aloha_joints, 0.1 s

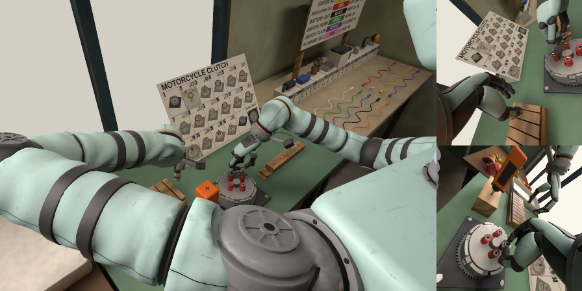R joints 43 24 -36 96 -143 93 122, 438 -16 115, -3 0 -100, 11 99 -1, 6, tips 14 25 90, 15 51 91, 5 37 57. L joints 84 68 -98 118 58 -47 77, 470 169 151, 0 0 -100, -89 46 0, 28, tips 13 -19 104, 20 -59 106, 6 -59 105. Torso joints 302. Base. Camera -42 341 709, 66 -37 -65, -45 -89 6
[1.462, 1.189, -1.704, 2.061, 1.008, -0.813, 1.344, 0.34, 0.013, -0.019, 0.104, 0.020, -0.059, 0.106, 0.006, -0.059, 0.105, 0.750, 0.423, -0.637, 1.674, -2.500, 1.628, 2.123, 0.08, 0.014, 0.025, 0.090, 0.015, 0.051, 0.091, 0.005, 0.037, 0.057, 0.302, 0.000, 0.000, 0.000]

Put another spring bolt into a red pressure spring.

[1.462, 1.188, -1.704, 2.062, 1.008, -0.813, 1.345, 0.35, 0.013, -0.018, 0.104, 0.020, -0.059, 0.106, 0.006, -0.060, 0.105, 0.779, 0.342, -0.688, 1.634, -2.519, 1.608, 2.134, 0.00, 0.015, 0.029, 0.089, 0.016, 0.047, 0.090, 0.005, 0.037, 0.055, 0.302, 0.000, 0.000, 0.000]
